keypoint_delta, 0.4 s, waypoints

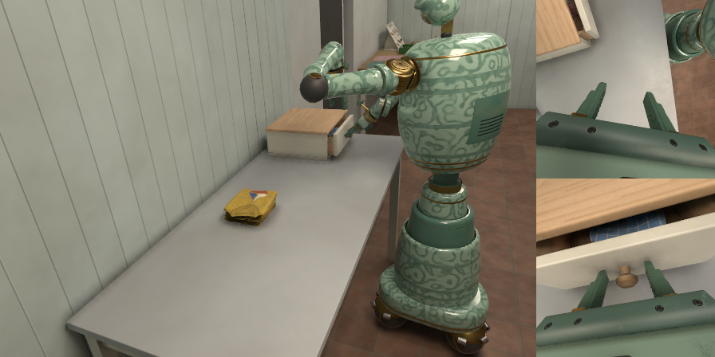R 335 692 1879, -69 65 32, 42 1 91, 59. L 243 461 1588, 13 99 11, 60 1 -80, 61. Base. Camera 1558, -4 43 90, 100 9 0

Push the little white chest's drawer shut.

R479501508502499505498499497 L499501501499499499499500500 B500500500
